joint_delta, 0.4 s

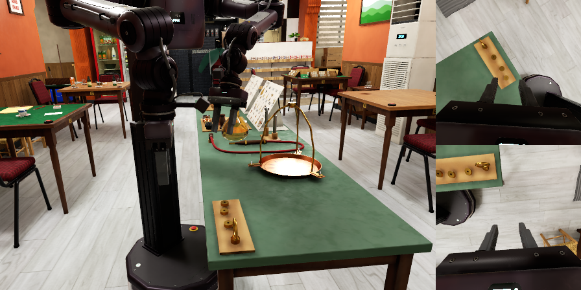R joints 64 56 -76 60 -77 -9 46, 518 -459 246, -1 0 -100, 71 -71 0, 42. L joints 78 2 -104 81 -52 -8 84, 432 -159 262, 5 -37 -93, -99 -14 0, 42. Torso joints 903. Base. Camera 979 -826 492, -62 73 -31, 77 64 -3

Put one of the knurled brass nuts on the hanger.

R505505503507492499503500 L506502503507495501506500 T456 B500500500
